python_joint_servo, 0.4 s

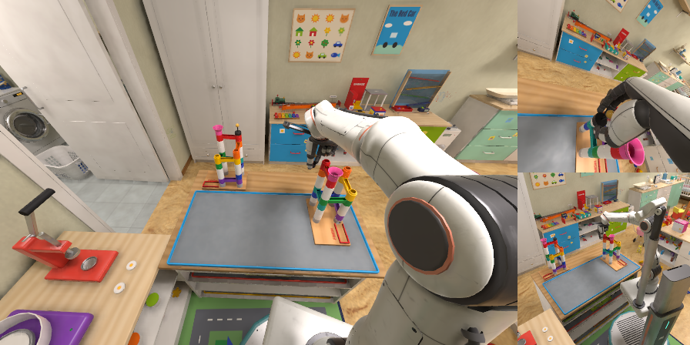R joints -19 10 98 -41 51 34, 668 157 1141, -1 0 -100, 98 -22 -1, 30, tips 22 41 176, 33 94 178, 9 92 178, -15 61 79, -31 60 72. Torso joints 557. Base. Camera 20 184 1633, 70 24 -68, 32 -95 0
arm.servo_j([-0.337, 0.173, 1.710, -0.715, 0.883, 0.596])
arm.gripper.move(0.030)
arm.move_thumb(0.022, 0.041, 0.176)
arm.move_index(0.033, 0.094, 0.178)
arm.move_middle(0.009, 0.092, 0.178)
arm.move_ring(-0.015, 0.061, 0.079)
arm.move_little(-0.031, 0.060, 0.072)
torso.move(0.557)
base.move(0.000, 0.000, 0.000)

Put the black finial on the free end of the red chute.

arm.servo_j([-0.216, 0.237, 1.565, -0.621, 0.908, 0.397])
arm.gripper.move(0.016)
arm.move_thumb(0.022, 0.051, 0.174)
arm.move_index(0.033, 0.088, 0.177)
arm.move_middle(0.009, 0.088, 0.176)
